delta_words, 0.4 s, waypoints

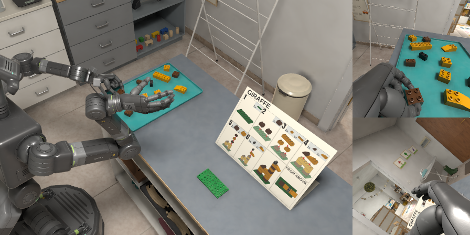R -58 750 808, 72 -6 69, 68 -10 -73, 96, tips 15 -12 123, 21 106 124, 4 106 125, -13 107 122, -28 104 102. L -285 1139 1191, 60 73 -34, -50 1 -86, 14, tips 15 -27 124, 16 -68 125, 6 -44 70, -10 -40 62, -21 -40 56. Base. Camera 1174, 0 75 66, 100 0 0

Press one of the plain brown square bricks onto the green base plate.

R right 0 tipaway 0 L up 38 near 1 tipaway 0 close 14t501487497i501513497m500500496r500500496l500499497
